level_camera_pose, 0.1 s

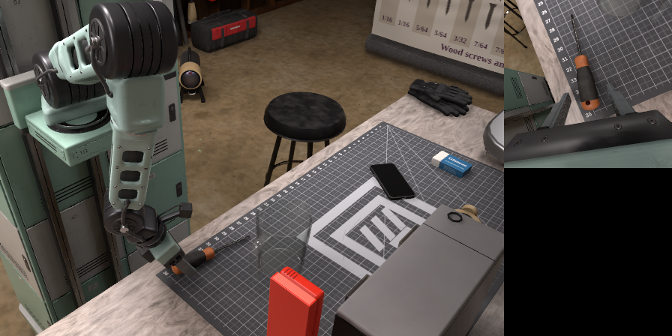R -138 785 726, 39 88 26, 55 0 -83, 66. Camera 819, 1 59 81, 100 -2 0
R466696432539588526555500417066

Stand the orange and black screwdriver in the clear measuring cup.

R466699432539588526555500417026
